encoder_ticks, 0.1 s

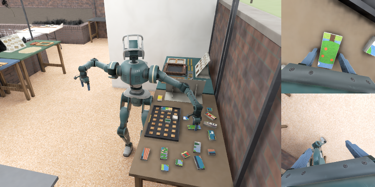R joints 90 122 -79 130 -82 99 -141, 197 -476 1045, -1 1 -100, -50 -87 0, 110. L joints -14 67 17 72 68 -84 81, 311 648 840, 2 0 -100, -97 -24 -2, 69. Torso joints 428. Base. Camera 1744 532 1983, -83 -23 -50, -26 97 -1
3069,3434,1151,3526,1112,3171,440,110,1888,2805,2238,2872,2825,1096,2972,69,428,0,0,2048

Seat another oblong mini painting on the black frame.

3069,3434,1151,3526,1112,3172,440,110,1888,2805,2238,2872,2825,1095,2972,45,428,0,0,2048
